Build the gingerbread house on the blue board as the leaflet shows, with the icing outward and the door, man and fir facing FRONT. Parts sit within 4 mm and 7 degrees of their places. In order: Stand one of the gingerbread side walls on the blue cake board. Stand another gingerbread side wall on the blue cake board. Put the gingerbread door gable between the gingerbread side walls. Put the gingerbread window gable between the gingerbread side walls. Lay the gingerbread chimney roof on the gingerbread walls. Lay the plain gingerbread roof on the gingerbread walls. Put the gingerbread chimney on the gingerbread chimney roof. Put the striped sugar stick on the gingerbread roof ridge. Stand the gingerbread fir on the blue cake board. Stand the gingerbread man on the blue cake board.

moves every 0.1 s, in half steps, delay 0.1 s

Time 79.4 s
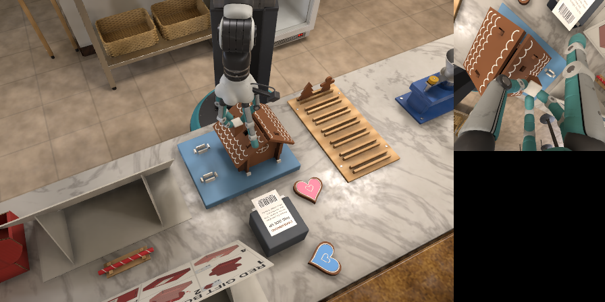C556 R506679395500600490401499490022t500482646i597469642m512518647r490514645l406470643e513559485

R506500502498502499500
R500498503
hold
hold
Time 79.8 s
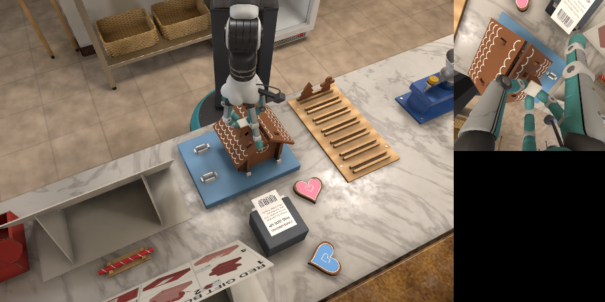C556 R508679395500599489400500492022t500482646i597469642m512518647r490514645l406470643e513559486

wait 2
R496498502
Rt500503499m498493497
R497498503
hold
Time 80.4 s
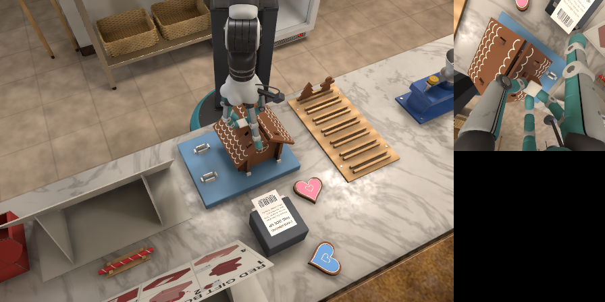C556 R507679394501599489400500492022t500481646i597469642m512517646r490514645l406470643e513559485

hold
Rm497495497l500499500
R499500504500500497500i506498496l499499499
R501504506501502496500l498499499
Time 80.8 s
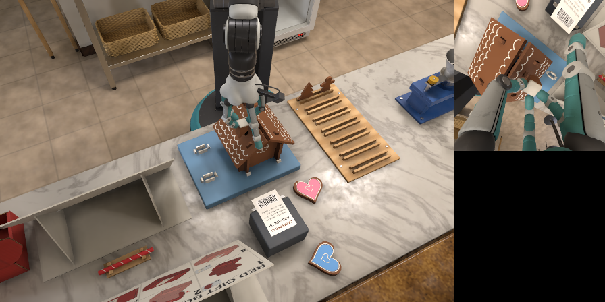C556 R507679395501599489400500492022t500481647i597469642m512517646r490514645l406469643e513559486

R503506505i506498496m498495498l497499499
R506508505500500497500
R508510506
R508510506
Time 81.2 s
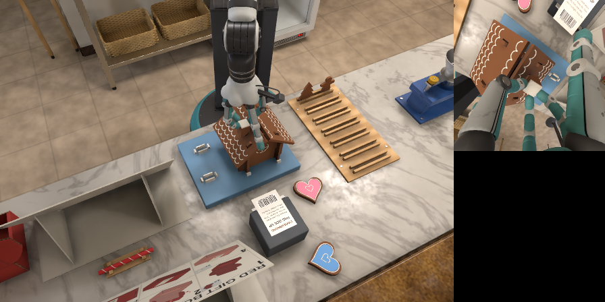C556 R509682396503599490400502492022t500481647i602467638m512517646r490514645l403468641e513560485

R508508506l500500499
R503506505l499500499
R502502504
R500500503l499500500
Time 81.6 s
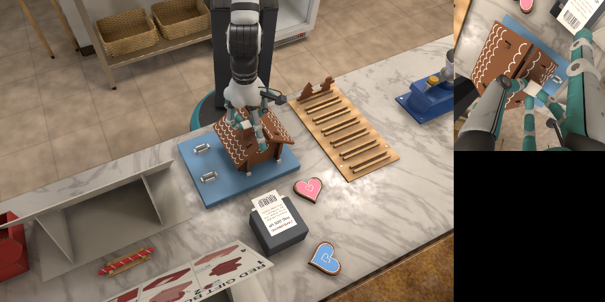C556 R510683396503599490400502492022t500481647i602467638m512517646r490514645l403468641e513560485

Rm499495498
Ri502499498
hold
Rt500503499i502499499m498496498l500500499
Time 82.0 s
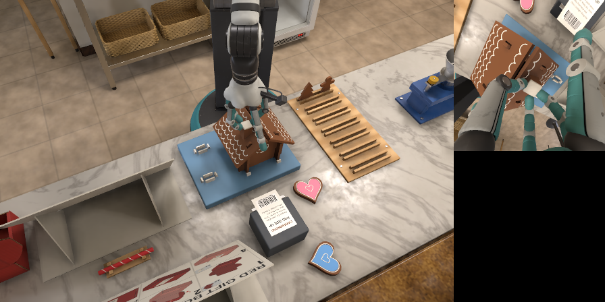C556 R510683396503599490400502492022t500481647i602467639m513517646r490514645l402468641e513560485

Rt500501500i502500499m499499500l500500499
R500500503t500499500i501500499m500501500l499500500
Rr499501500l499500500
Rm501500499
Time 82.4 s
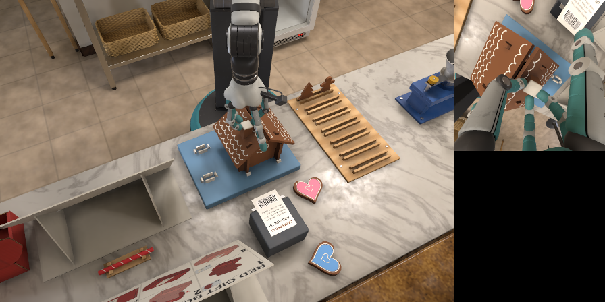C556 R510683396503599490400502492024t500480647i602467638m513518647r490514645l401468640e513560485

Rt500499500i499500501m501501500r499502500
Rt500497500m502502500r498503500
Rt500497500i499500501m502503500
Ri501500500m501502500
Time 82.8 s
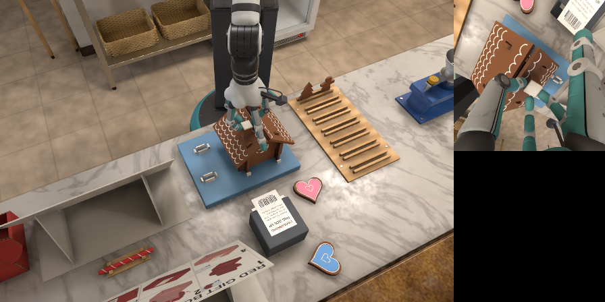C556 R510684396503599490400502492029t500478647i602467638m515520646r488516645l402468641e513560485

Rt500498500i502499499l498499499
Rt500498500i505498496m500499500r499501501l494498496
Ri506498495r498502501l491497493
Ri507498494m499499500r498502501l491497493
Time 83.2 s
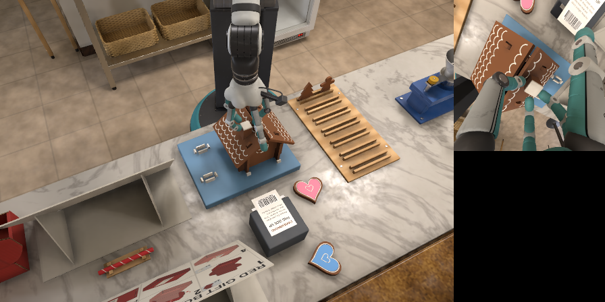C556 R510684396503599490400502492032t500475647i605466636m515521646r487518645l398467638e513560485

Rl493497494
Rr499501501
R497496503i504499497
R497488503l499500499
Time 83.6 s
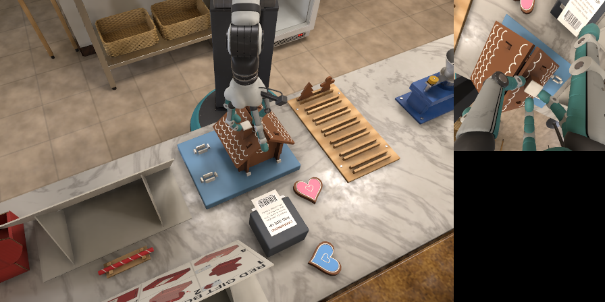C556 R510683396503599490400502492034t500475647i609465633m515520647r485520646l390464632e513560485

R499478504500498500500i503499497
R505460504502492501500
R513448503500480503500t500502500i502499498m499499500r501499500l497499498
R529446496501458506500t500501500m500499500r501500500
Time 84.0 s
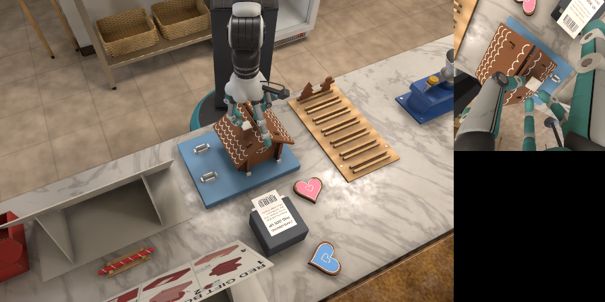C556 R512676396503599490401501485033t500475647i611464630m514520646r486520647l389464630e514556488

R547450490502438507500t500505498i499500501m498497499r502497499l501500501
R560456484505428507500t500502500i501500499m500499500r501499500l500500499
R567462482505422507500t500501500l499500499
R571466480503420505500t500503499i499500501m498498499r502498499l500500499
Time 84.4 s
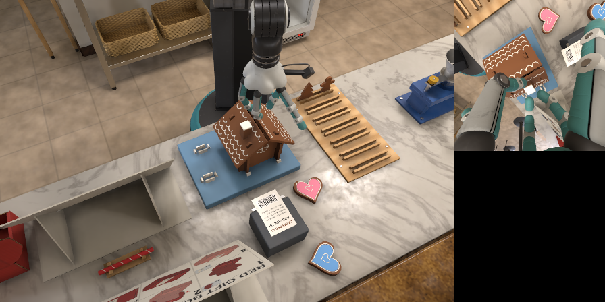C556 R522667394502600493418498443029t500479646i612464630m514518646r487518646l389464631e518556488

R572468479503420505500t500501500i501500499m499500500r500499500l497499498
R572470479503420505500r500499500
R572474479505420504500t500503499i498501502m499498499r502497499l499500499
R570478478504420501500t500499500i501499499m500500501r500500501l498500498
